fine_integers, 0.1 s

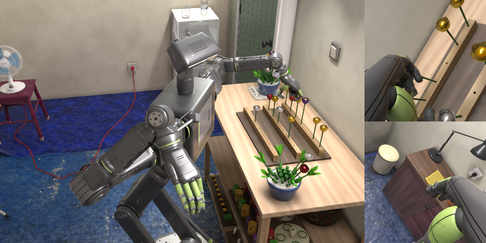R 199 -459 434, -1 -1 -100, 82 -57 0, 96, tips 15 -12 123, 21 106 124, 4 106 125, -13 107 122, -28 104 102. L 353 592 202, -9 5 -99, -99 -7 9, 29, tips 16 -16 107, 16 -77 108, 6 -43 74, -10 -40 66, -21 -39 59. Base. Camera 472 -1177 1149, -31 79 -53, 93 36 -2
19895,-45901,43377,27780,14635,-122,9600,1497,-1204,12306,2110,10567,12423,396,10634,12532,-1253,10670,12162,-2814,10437,10222,35334,59186,20159,22698,-21316,-1634,2876,1620,-1630,10688,1609,-7668,10781,621,-4344,7395,-955,-4009,6599,-2145,-3919,5926,0,0,0

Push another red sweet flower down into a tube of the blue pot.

19872,-45893,43408,27787,14637,-129,9600,1492,-1200,12307,2112,10562,12425,393,10631,12533,-1256,10666,12164,-2816,10434,10224,32165,63410,19447,22120,-22013,-1103,2880,1563,-1643,10659,1612,-7663,10787,622,-4345,7406,-958,-4024,6575,-2121,-3896,5896,-3,1,0
